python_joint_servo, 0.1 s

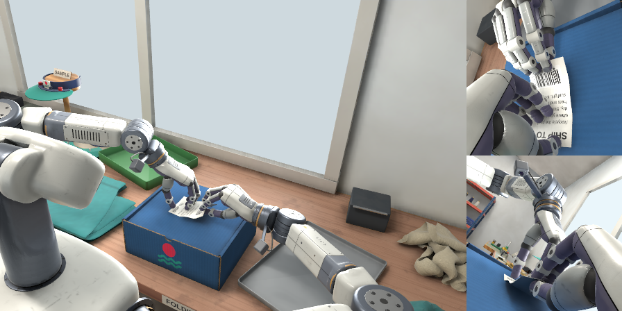R joints 87 51 -97 100 13 44 72, 499 -29 148, -2 85 -53, -2 53 85, 0, tips 17 40 124, 21 51 125, 5 52 124, -13 49 121, -28 50 109. L joints 116 41 -106 110 108 -48 2, 499 52 129, 0 -1 -100, -45 89 -1, 24, tips 15 -27 124, 21 -66 125, 4 -66 125, -13 -67 121, -27 -69 109. Torso joints 521. Camera -184 -413 739, 80 37 -48, 45 -89 6
right.servo_j([1.518, 0.889, -1.689, 1.746, 0.226, 0.766, 1.255])
right.gripper.move(0.000)
right.move_thumb(0.017, 0.040, 0.124)
right.move_index(0.021, 0.051, 0.125)
right.move_middle(0.005, 0.052, 0.124)
right.move_ring(-0.013, 0.049, 0.121)
right.move_little(-0.028, 0.050, 0.109)
left.servo_j([2.029, 0.720, -1.845, 1.915, 1.877, -0.841, 0.044])
left.gripper.move(0.024)
left.move_thumb(0.015, -0.027, 0.124)
left.move_index(0.021, -0.066, 0.125)
left.move_middle(0.004, -0.066, 0.125)
left.move_ring(-0.013, -0.067, 0.121)
left.move_little(-0.027, -0.069, 0.109)
torso.move(0.521)

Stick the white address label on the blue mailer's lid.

right.servo_j([1.519, 0.887, -1.690, 1.743, 0.226, 0.767, 1.257])
right.move_thumb(0.016, 0.047, 0.121)
right.move_index(0.020, 0.048, 0.123)
right.move_middle(0.004, 0.051, 0.124)
right.move_ring(-0.012, 0.048, 0.121)
left.servo_j([2.017, 0.721, -1.851, 1.917, 1.865, -0.832, 0.043])
left.move_middle(0.004, -0.067, 0.125)
left.move_ring(-0.013, -0.067, 0.122)
